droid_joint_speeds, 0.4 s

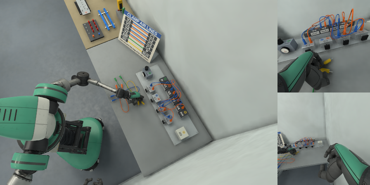R joints 77 109 -57 128 136 -40 13, 415 -258 322, 7 70 -71, 98 9 19, 13, tips 17 27 107, 17 67 108, 6 43 74, -10 41 66, -22 39 60. L joints 31 44 -25 96 24 -62 75, 610 306 11, 26 -32 -91, -77 -64 0, 13, tips 17 -27 106, 17 -67 108, 6 -43 74, -10 -40 66, -21 -40 60. Torso joints 231. Base. Camera 646 -157 1425, -3 37 -93, 100 9 0

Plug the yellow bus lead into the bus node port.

[0.00, 0.00, 0.00, 0.00, 0.00, 0.00, 0.00, 0.86, 0.000, 0.000, 0.000, 0.000, 0.000, 0.000, 0.000, 0.000, 0.000, 0.000, 0.000, 0.000, 0.000, 0.000, 0.000, -0.02, -0.02, -0.01, -0.05, -0.03, 0.06, 0.00, 0.86, 0.000, 0.000, 0.000, 0.000, 0.000, 0.000, 0.000, 0.000, 0.000, 0.000, 0.000, 0.000, 0.000, 0.000, 0.000, 0.000, 0.000, 0.000, 0.000]
